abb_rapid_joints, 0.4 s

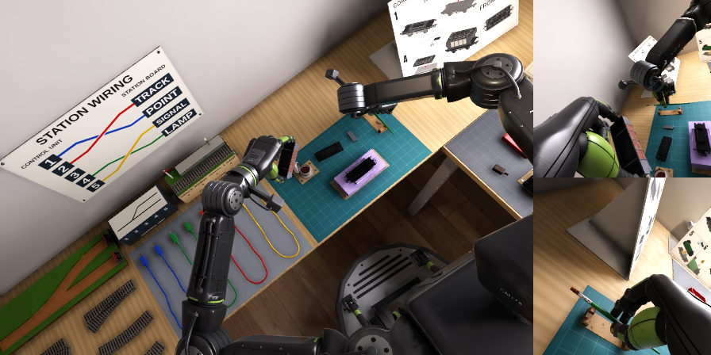R joints 79 18 -99 72 -119 105 -38, 538 -177 816, -1 0 -100, 7 -100 0, 2, tips 15 38 125, 24 56 125, 6 55 126, -10 43 56, -22 42 51. L joints 61 58 -54 108 101 -49 -11, 483 136 1002, 2 -41 -91, -60 72 -34, 58, tips 16 4 124, 15 -93 127, 7 -45 63, -10 -43 56, -22 -42 51. Torso joints 397. Base. Camera 151 237 1825, 36 -4 -93, -51 -84 -16
T_ROB_R: MoveAbsJ [78.8,18.0,-99.1,72.4,-118.7,104.6,-37.8], vmax, fine, tool0;
T_ROB_R: g_MoveTo 1.9;
T_ROB_R: Set_thumb [15.4,38.4,124.5];
T_ROB_R: Set_index [24.5,55.9,125.2];
T_ROB_R: Set_middle [6.1,54.8,125.6];
T_ROB_R: Set_ring [-10.1,43.1,55.6];
T_ROB_R: Set_little [-21.9,41.9,51.1];
T_ROB_L: MoveAbsJ [60.6,58.1,-54.2,107.7,101.0,-49.4,-10.7], vmax, fine, tool0;
T_ROB_L: g_MoveTo 57.5;
T_ROB_L: Set_thumb [16.4,3.7,124.3];
T_ROB_L: Set_index [15.0,-93.1,126.5];
T_ROB_L: Set_middle [6.6,-44.7,62.8];
T_ROB_L: Set_ring [-10.2,-42.6,55.9];
T_ROB_L: Set_little [-22.1,-41.7,50.6];
Set_torso [396.8];
Set_base [0.0,0.0,0.0];

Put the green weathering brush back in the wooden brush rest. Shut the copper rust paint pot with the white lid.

T_ROB_R: MoveAbsJ [78.8,18.0,-99.1,72.5,-118.6,104.6,-37.8], vmax, fine, tool0;
T_ROB_R: g_MoveTo 0.0;
T_ROB_R: Set_thumb [16.2,48.9,121.4];
T_ROB_R: Set_index [23.2,51.7,123.6];
T_ROB_R: Set_middle [5.7,48.7,122.9];
T_ROB_R: Set_ring [-10.2,43.4,55.4];
T_ROB_R: Set_little [-21.5,41.9,51.1];
T_ROB_L: MoveAbsJ [60.5,58.1,-54.2,107.9,100.8,-49.3,-10.5], vmax, fine, tool0;
T_ROB_L: g_MoveTo 42.9;
T_ROB_L: Set_thumb [16.4,-6.3,125.8];
T_ROB_L: Set_index [15.5,-83.9,128.1];
T_ROB_L: Set_ring [-10.6,-42.1,56.4];
T_ROB_L: Set_little [-21.6,-41.7,50.9];
Set_base [0.0,-0.1,0.0];
